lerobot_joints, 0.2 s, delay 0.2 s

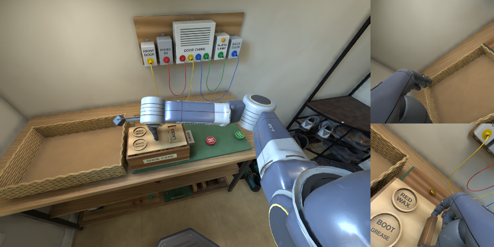R joints 18 82 -84 96 46 -90 79, 520 -17 150, 0 0 -100, 100 -7 0, 36, tips 15 12 124, 15 81 125, 6 45 63, -10 43 56, -22 42 50. L joints 74 97 -48 89 86 -96 16, 470 388 374, 0 0 -100, -100 0 0, 96, tips 15 12 123, 21 -106 124, 4 -106 125, -13 -107 122, -28 -104 102. Torso joints 524. Base. Head -17 46. Camera 111 -22 606, 66 -20 -72, -29 -96 0
{"right_j1.pos": 17.9, "right_j2.pos": 81.8, "right_j3.pos": -83.9, "right_j4.pos": 96.1, "right_j5.pos": 45.7, "right_j6.pos": -90.0, "right_j7.pos": 79.0, "right_grip.pos": 37, "right_thumb_x.pos": 14.7, "right_thumb_y.pos": 12.0, "right_thumb_z.pos": 124.2, "right_index_x.pos": 14.7, "right_index_y.pos": 81.4, "right_index_z.pos": 125.3, "right_middle_x.pos": 6.2, "right_middle_y.pos": 44.6, "right_middle_z.pos": 62.9, "right_ring_x.pos": -10.1, "right_ring_y.pos": 42.5, "right_ring_z.pos": 55.9, "right_little_x.pos": -22.0, "right_little_y.pos": 41.8, "right_little_z.pos": 50.4, "left_j1.pos": 73.9, "left_j2.pos": 96.8, "left_j3.pos": -48.2, "left_j4.pos": 89.1, "left_j5.pos": 85.8, "left_j6.pos": -96.2, "left_j7.pos": 15.7, "left_grip.pos": 100, "left_thumb_x.pos": 15.1, "left_thumb_y.pos": 12.0, "left_thumb_z.pos": 123.1, "left_index_x.pos": 21.1, "left_index_y.pos": -105.7, "left_index_z.pos": 124.2, "left_middle_x.pos": 4.0, "left_middle_y.pos": -106.2, "left_middle_z.pos": 125.3, "left_ring_x.pos": -12.5, "left_ring_y.pos": -106.9, "left_ring_z.pos": 121.5, "left_little_x.pos": -28.1, "left_little_y.pos": -104.4, "left_little_z.pos": 102.2, "t1.pos": 523.6, "forward.pos": 0.0, "left.pos": 0.0, "turn_left.pos": 0.0, "pan.pos": -16.9, "tilt.pos": 46.0}

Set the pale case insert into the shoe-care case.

{"right_j1.pos": 18.6, "right_j2.pos": 80.4, "right_j3.pos": -84.6, "right_j4.pos": 96.4, "right_j5.pos": 44.4, "right_j6.pos": -88.7, "right_j7.pos": 79.4, "right_grip.pos": 22, "right_thumb_x.pos": 15.9, "right_thumb_y.pos": 30.5, "right_thumb_z.pos": 122.0, "right_index_x.pos": 16.0, "right_index_y.pos": 63.5, "right_index_z.pos": 123.2, "right_middle_x.pos": 6.2, "right_middle_y.pos": 44.7, "right_middle_z.pos": 62.9, "right_ring_x.pos": -10.6, "right_ring_y.pos": 42.1, "right_ring_z.pos": 56.7, "right_little_x.pos": -21.6, "right_little_y.pos": 41.9, "right_little_z.pos": 50.3, "left_j1.pos": 73.9, "left_j2.pos": 96.8, "left_j3.pos": -48.2, "left_j4.pos": 89.2, "left_j5.pos": 85.8, "left_j6.pos": -96.2, "left_j7.pos": 15.7, "left_grip.pos": 100, "left_thumb_x.pos": 15.1, "left_thumb_y.pos": 12.0, "left_thumb_z.pos": 123.1, "left_index_x.pos": 21.1, "left_index_y.pos": -105.7, "left_index_z.pos": 124.2, "left_middle_x.pos": 4.0, "left_middle_y.pos": -106.2, "left_middle_z.pos": 125.3, "left_ring_x.pos": -12.5, "left_ring_y.pos": -106.9, "left_ring_z.pos": 121.5, "left_little_x.pos": -28.1, "left_little_y.pos": -104.4, "left_little_z.pos": 102.2, "t1.pos": 523.7, "forward.pos": 0.0, "left.pos": 0.0, "turn_left.pos": 0.0, "pan.pos": -16.9, "tilt.pos": 46.0}
